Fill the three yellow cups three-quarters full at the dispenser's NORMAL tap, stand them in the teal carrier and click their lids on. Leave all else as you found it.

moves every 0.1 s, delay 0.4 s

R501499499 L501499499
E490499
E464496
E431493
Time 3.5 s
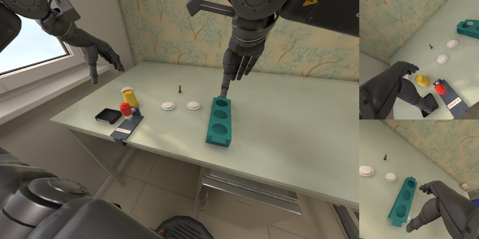C544 R534542329500600500541500591096t515488623i521606624m504606625r487607622l472604602e589510264 L435543353500600500459500409096t515512623i521394624m504394625r487393622l472396602e378535284 E525542

E404490
E393488
E404489
E433493
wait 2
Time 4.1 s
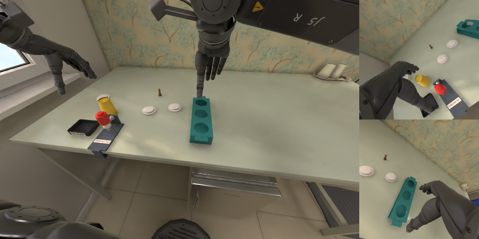C542 R504542334500600500515500599096t515488623i521606624m504606625r487607622l472604602e575511287 L403544330500600500486500401096t515512623i521394624m504394625r487393622l472396602e367536248 E509540

hold
hold
hold
hold
hold
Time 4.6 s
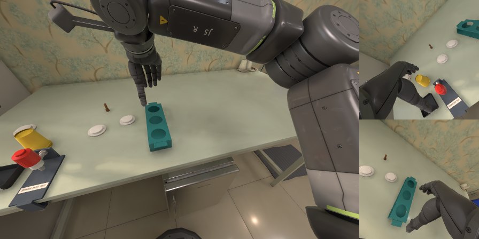C540 R473543330500600500486500599096t515488623i521606624m504606625r487607622l472604602e555512306 L377545298500600500514500401096t515512623i521394624m504394625r487393622l472396602e366537209 E492538

B500501504
B500502512
B501503522
B501505532
B502507541
B502509551
B502509558
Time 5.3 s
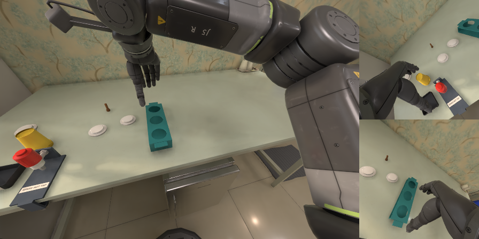C540 R473543330500600500486500599096t515488623i521606624m504606625r487607622l472604602e554512306 L377545298500600500515500401096t515512623i521394624m504394625r487393622l472396602e366537208 E492538

B502511566
B502512571
B502513576
B502513580
B502513583
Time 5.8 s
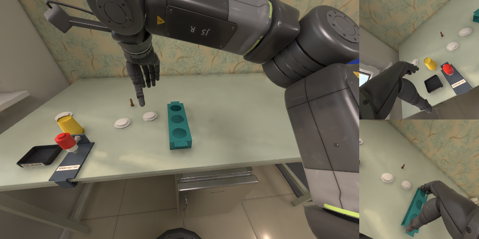C540 R473543330500600500486500599096t515488623i521606624m504606625r487607622l472604602e554512306 L377545298500600500515500401096t515512623i521394624m504394625r487393622l472396602e366537208 E492538

B502513584
B502514583
B502514581
B502513580
B502512575
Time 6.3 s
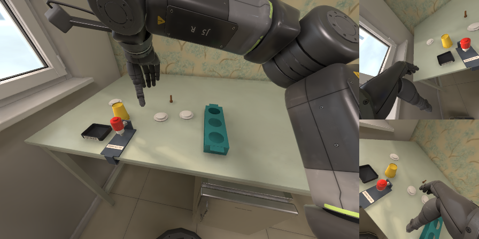C540 R473543330500600500486500599096t515488623i521606624m504606625r487607622l472604602e555512306 L377545298500600500515500401096t515512623i521394624m504394625r487393622l472396602e366537208 E492538

B502512571
B502511565
B502509558
B502508551
B501506541
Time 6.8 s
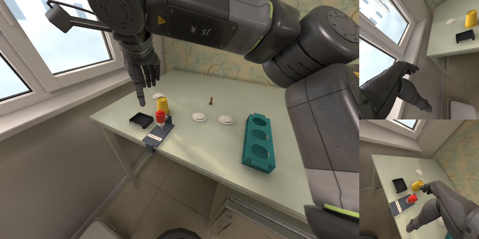C540 R473543330500600500486500599096t515488623i521606624m504606625r487607622l472604602e555512306 L377545298500600500515500401096t515512623i521394624m504394625r487393622l472396602e367537208 E492538

B501505532
B501504522
B501502512
hold
hold
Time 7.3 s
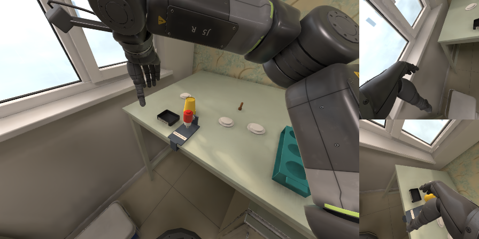C540 R473543330500600500486500599096t515488623i521606624m504606625r487607622l472604602e556512305 L377545298500600500515500401096t515512623i521394624m504394625r487393622l472396602e367537210 E492538

hold
hold
hold
hold
L501500500500499499500
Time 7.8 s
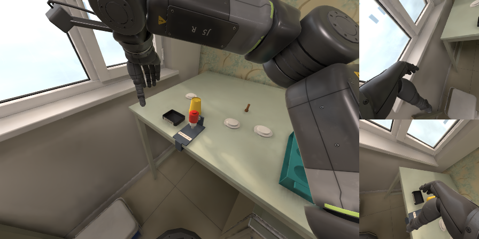C540 R473543330500600500486500599096t515488623i521606624m504606625r487607622l472604602e555512306 L377545298500600500515500401096t515512623i521394624m504394625r487393622l472396602e366537208 E492538

L502503502501496498500
L502508503502493496500e498509498
L503513505503489493500e498511497
L504516508504486490500e498513498
L508520511504484488500e496520501
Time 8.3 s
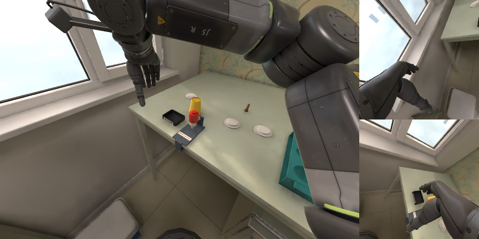C540 R473543330500600500486500599096t515488623i521606624m504606625r487607622l472604602e555512306 L377546298502600501517500401096t515512623i521394624m504394625r487393622l472396602e366537209 E492538

L512522514505484487500e496521503
L516521517506484486500
L521521519506484485500e496521508
L525519519506485484500e496518509
L528516519506487485500e498516510
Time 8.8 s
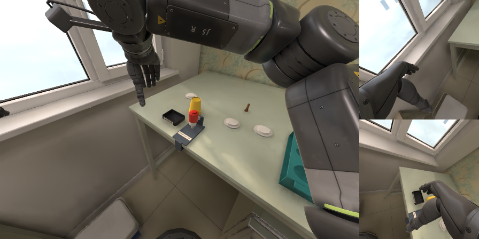C540 R473543330500600500486500599096t515488623i521606624m504606625r487607622l472604602e555512306 L380554303518598509539502408096t515512623i521394624m504394625r487393622l472396602e365545208 E492538

L528512518506490486500e498513511
L527510516505492488500e499511511
L524506512504494490500e499507509
Re499498499 L520504509503495492500e500503506
L514502506502497495500e499502504
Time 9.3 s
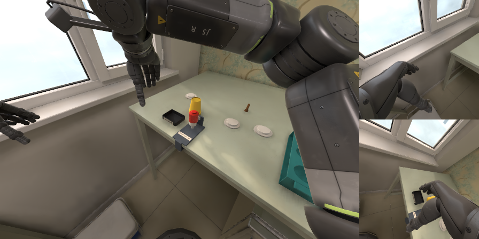C540 R473543330500600500486500599096t515488623i521606624m504606625r487607622l472604602e555512306 L392563312538589526560498420096t515512623i521394624m504394625r487393622l472396602e363554213 E492538

Le499501501
L502499500
hold
hold
hold
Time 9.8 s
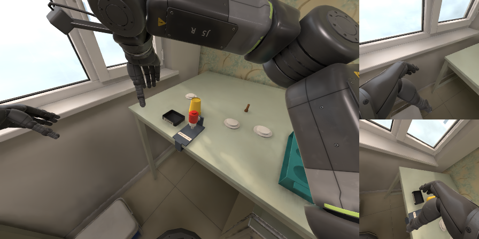C540 R473543330500600500486500599096t515488623i521606624m504606625r487607622l472604602e555511306 L400566317546583533565494424096t515512623i521394624m504394625r487393622l472396602e363557217 E492538

hold
hold
L502498500
L503498499
hold
L502498500
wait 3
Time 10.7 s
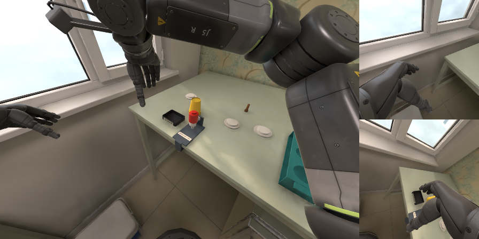C540 R473543330500600500486500599096t515488623i521606624m504606625r487607622l472604602e555511306 L401566317546583533565494424096t515512623i521394624m504394625r487393622l472396602e363557217 E492538

L502500503501499499500
L504502510502497497500e499502507
L507505519503495495500e499507514
L511506528505493493500e500508522
L517508537507492492500e501510529
L523507542508492491500e503509535
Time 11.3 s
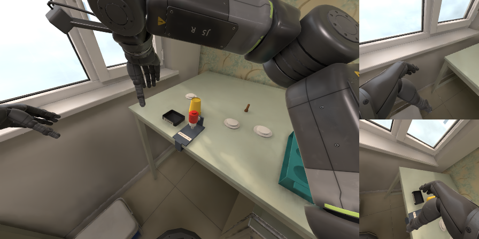C540 R473543330500600500486500599096t515488623i521606624m504606625r487607622l472604602e555511306 L401566318546582534565494425096t515512623i521394624m504394625r487393622l472396602e363558219 E492538

L531506545509493491500e505509540
L537504544511494492500e508504542
L543501542512496493500e511500544
L545498537512497494500e512496541
L544496531511499495500e514493539
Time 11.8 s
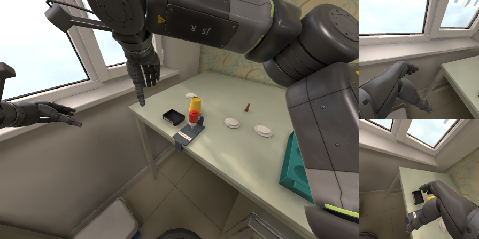C540 R473543330500600500486500599096t515488623i521606624m504606625r487607622l472604602e555511305 L408569335552571547573492432096t515512623i521394624m504394625r487393622l472396602e364562234 E492538

L541495524510501497500e512491531
L534496517508501498500e511491525
L525495511506501498500e508493517
L515498505503501499500e505496510
L506498501
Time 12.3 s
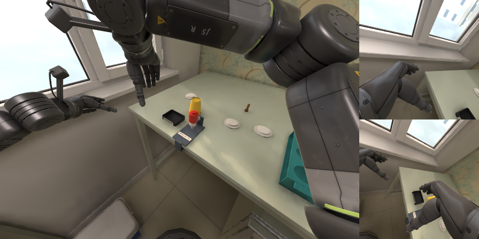C540 R473543330500600500486500599096t515488623i521606624m504606625r487607622l472604602e554511305 L429569355556555562576497435096t515512623i521394624m504394625r487393622l472396602e370560254 E492538

hold
hold
hold
hold
R502500499500500501500
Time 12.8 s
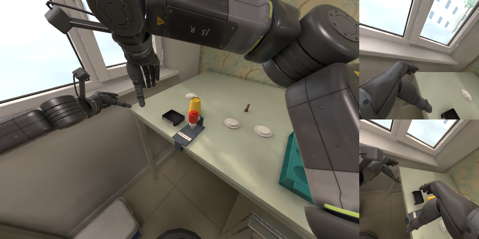C540 R472543330500600500486500599096t515488623i521606624m504606625r487607622l472604602e554511305 L437568359558550564574500433096t515512623i521394624m504394625r487393622l472396602e372558258 E492538

R500501499498501503500
R497504500494502506500e502503502
R493507500489503510500e505504502
R490510501485505515500e508503502
R487509501482508520500e511504502
R485506503478511524500e513506503
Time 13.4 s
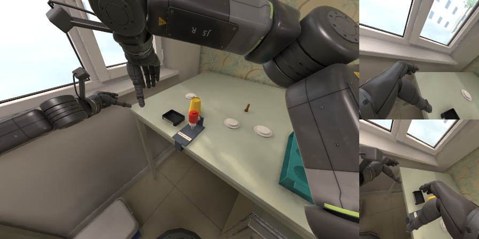C540 R472544330496600497487503599096t515488623i521606624m504606625r487607622l472604602e555512306 L437568359558550564574500433096t515512623i521394624m504394625r487393622l472396602e372558259 E492538

R483502505475514529500e515507503
R482496510472518532500e517507503
R483488518468523536500e518508503
R486479529466527538500e519510503
R493472542465530541500e520511503
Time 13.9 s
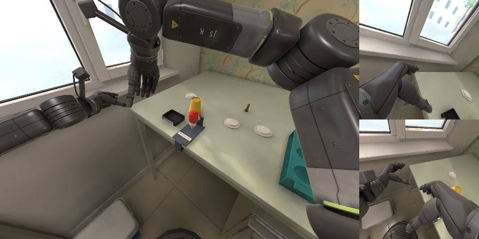C540 R463548330461586468495532594096t515488623i521606624m504606625r487607622l472604602e560514307 L437568359558550564574500433096t515512623i521394624m504394625r487393622l472396602e372558258 E492538

R503466556464534543500e522511502
R517463570463537544500e522511501
R533465580463539544500e522511500
R549470588464540544500e521511499
R565477590467541543500e521511499
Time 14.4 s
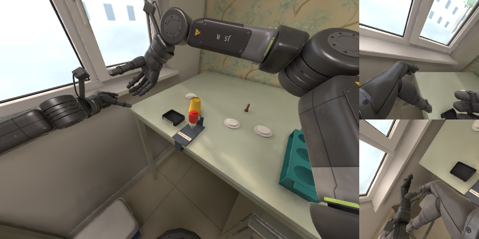C540 R455535347407519469495578563096t515488623i521606624m504606625r487607622l472604602e570519308 L437568359558550564574500433096t515512623i521394624m504394625r487393622l472396602e372558258 E492538

R577486586470540540500e519511499
R585495578474538538500e518510498
R590504569476536536500
R588511556480533532500
R581514543484529527500
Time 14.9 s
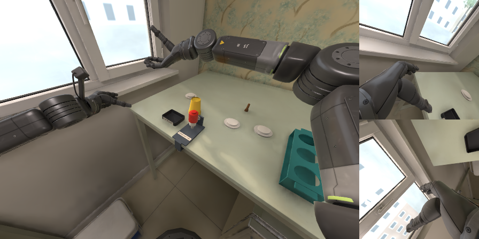C540 R479519392423452542460588525096t515488623i521606624m504606625r487607622l472604602e580524308 L437567359558550564574500433096t515512623i521394624m504394625r487393622l472396602e372558258 E492538

R570515531488525522500
R556513520491520517500
R540510512494514512500
R522505506497508507500
hold
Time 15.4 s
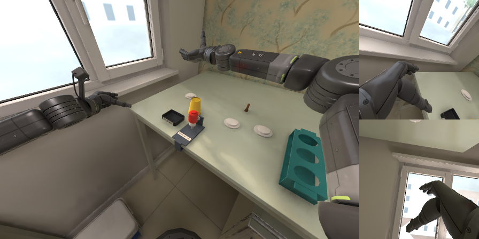C540 R523525421486449585432567529096t515488623i521606624m504606625r487607622l472604602e587528307 L437568359558550564574500433096t515512623i521394624m504394625r487393622l472396602e371558258 E492538

R502499499
R500498498500500500500
R500498498
hold
R500498499500500501500
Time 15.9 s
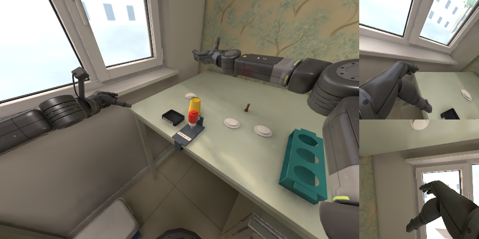C540 R535528425504454589429561535096t515488623i521606624m504606625r487607622l472604602e588529306 L437568359558550564574500433096t515512623i521394624m504394625r487393622l472396602e371558258 E492538

R501497499498502506500
R503494500496505515500
R504492500494509525500
R506494500491512535500
R507499499488514544500
R508506496484517552500
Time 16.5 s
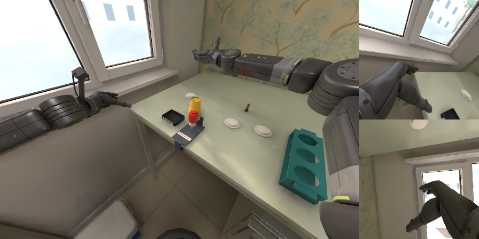C540 R535528425508456589426557535096t515488623i521606624m504606625r487607622l472604602e588529306 L437568359558550564574500433096t515512623i521394624m504394625r487393622l472396602e371558258 E492538

R507517491479519557500
R501526485475521560500e490512508
R494533477473522558500e490516509
R486537470470522555500
R480538462467522552500
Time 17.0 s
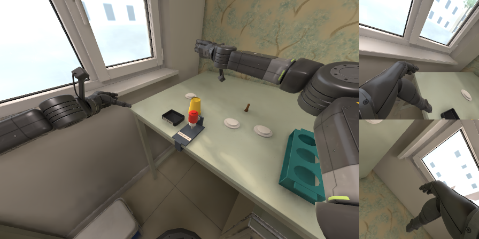C540 R540529425548496588413507548096t515488623i521606624m504606625r487607622l472604602e584532309 L437568359558550564574500433096t515512623i521394624m504394625r487393622l472396602e371558258 E492538

R475534458467520546500
R473527455467518539500
R476519457470515531500e493510504
R480513462475511523500e494511504
R485508470480508516500
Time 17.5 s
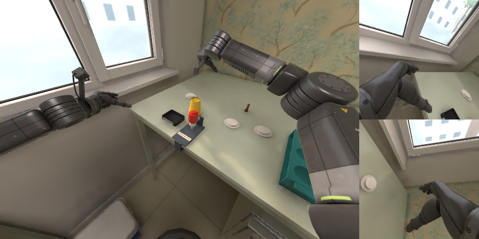C540 R534550410537579548452472583096t515488623i521606624m504606625r487607622l472604602e580539312 L437568359558550564574500433096t515512623i521394624m504394625r487393622l472396602e372558258 E492538

R491504480487505509500
R496500490494502504500
R500499496
hold
R502499499500500500500
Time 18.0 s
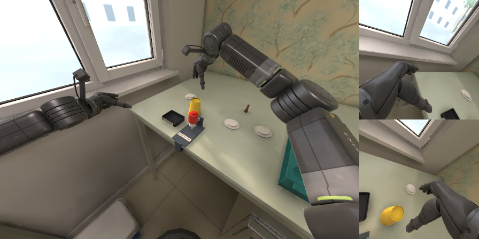C540 R522560390502600503479498598096t515488623i521606624m504606625r487607622l472604602e578543314 L437569359558550564574500433096t515512623i521394624m504394625r487393622l472396602e371558258 E492538

hold
hold
hold
R501498499
R502497498
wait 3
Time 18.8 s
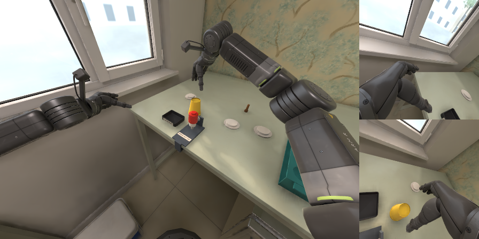C540 R521560389500600500480500598096t515488623i521606624m504606625r487607622l472604602e578543314 L437568359558550564574500433096t515512623i521394624m504394625r487393622l472396602e372558258 E492538

hold
Rr500497501
Ri501500500m501500500r500476499l501488505
Ri502500500m502500500r501442481l505457504
Rr502439455l507437481
Ri502500500r503460449l506449455
Rl502476457
Rr501499487l500498476
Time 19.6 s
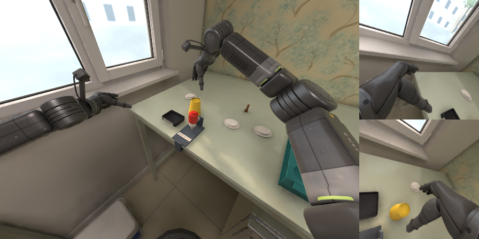C540 R521560389500600500480500598096t515488623i522606624m504606625r487592622l472598605e578543314 L437568359558550564574500433096t515512623i521394624m504394625r487393622l472396602e372558258 E492538

Rl501500494
Rr500500496l501500496
Li499500500m500510500r500504501
Rr500500498 Li497500500m500534493r500524499l501512505
Rr500500499 Li495500500m501555471r501558481l505543504
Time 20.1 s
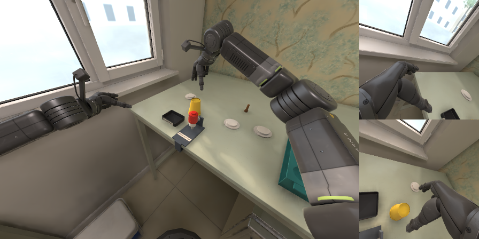C540 R521560389500600500480500598096t515488623i524605624m506606625r490540570l478539563e578543314 L437568359558550564574500433096t515512623i521394624m504394625r487393622l472396602e372558258 E492538

Li495500500m502550457r502561455l507563481
Lm502529460r503540449l506551455
Lm501509478l502524457
Lm500502492r501501487l500502476
Lm500500495l501500494
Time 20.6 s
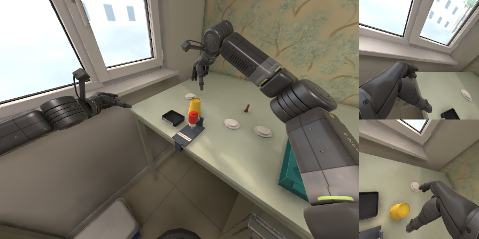C540 R521560389500600500480500598096t515488623i524605624m506606625r490540567l479539560e578543314 L437568359558550564574500433086t515512623i518394624m504428618r487420620l473411608e372558258 E492538

Lr500500496l501500496
R500500499t500502501i500495501m500498500
R500506498t500507501i500489501m500492500 Lr500500498l500500498
R500514498t500511501i500486501m500488500 Lr500500499l500500499
R501522497t500512501i500488500m500488500
